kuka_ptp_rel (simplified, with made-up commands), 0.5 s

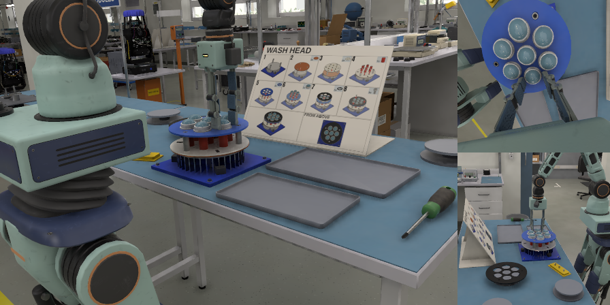R joints 0 20 2 128 -1 32 -87, 397 9 132, 0 0 -100, 100 0 0, 44. Torso joints 440. Base. Camera -334 -738 371, 67 68 -30, 70 -71 -6

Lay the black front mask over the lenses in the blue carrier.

PTP_REL {A1 1.26, A2 -1.72, A3 0.83, A4 -6.19, A5 4.73, A6 10.59, A7 1.90}
GRIP(27.6)
